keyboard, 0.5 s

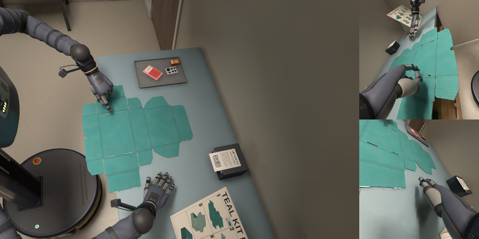R 34 1013 217, 5 100 2, 38 -3 92, 30, tips 56 104 74, 27 143 97, 4 154 102, -17 145 98, -39 121 88. L -208 979 631, 6 100 -5, -73 8 68, 0, tips 33 -78 95, 29 -110 121, 6 -40 64, -10 -38 59, -22 -38 55. Camera 1873, 12 86 49, 99 -14 0

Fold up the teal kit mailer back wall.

R> d38 f18 w7 i11 q5 l4 L> a32 f8 s92 e10
